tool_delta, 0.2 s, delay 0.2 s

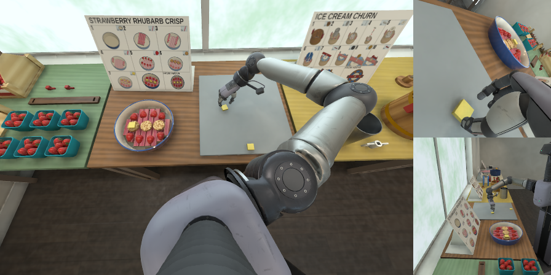R 88 528 396, 0 100 0, -95 1 -31, 21, tips 13 16 105, 13 63 105, 6 36 62, -8 33 55. Base. Head -26 67. Camera 581, 0 92 39, 100 0 0

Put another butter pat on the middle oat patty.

R499502525499500500506t500496500i500504500m500501499r500500500 B500500500 E500499
